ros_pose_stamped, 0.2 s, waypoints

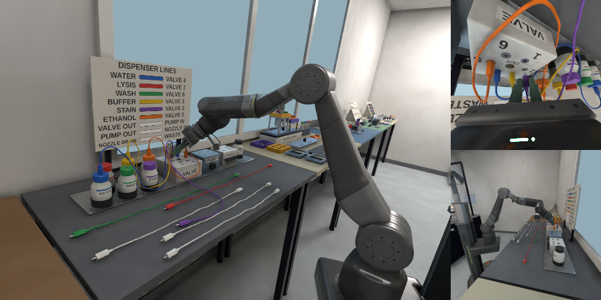R 743 -248 116, 70 10 -71, -14 99 0, 14. Base. Camera 370 615 410, 19 -94 -28, -97 -22 9
pose: {position: {x: 0.7427, y: -0.2475, z: 0.1157}, orientation: {x: -0.065, y: 0.922, z: 0.026, w: 0.381}}
gripper: {position: 0.0135}
base: {forward: 0.0000, left: 0.0000, turn_left: 0.000}

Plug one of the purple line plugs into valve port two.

pose: {position: {x: 0.7465, y: -0.2473, z: 0.1151}, orientation: {x: -0.068, y: 0.922, z: 0.026, w: 0.381}}
gripper: {position: 0.0000}
base: {forward: 0.0003, left: 0.0001, turn_left: 0.000}
